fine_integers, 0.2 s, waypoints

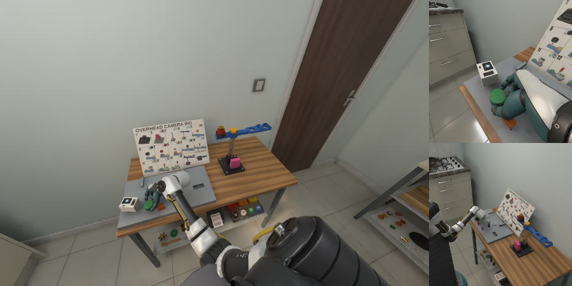R 539 -74 62, -7 57 -82, 99 12 0, 23, tips 15 19 124, 15 71 125, 6 44 73, -10 40 66, -21 39 59. Base. Head -41 36. Camera 73 -60 710, 59 -53 -61, -66 -75 2
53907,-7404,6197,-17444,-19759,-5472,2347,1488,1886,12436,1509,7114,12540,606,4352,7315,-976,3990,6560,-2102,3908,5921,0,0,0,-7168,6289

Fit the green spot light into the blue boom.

53915,-7416,6412,-17444,-19759,-5475,700,1683,4254,11842,1800,4877,11863,604,4354,7074,-977,3989,6313,-2102,3910,5734,8,-6,4,-7152,6292
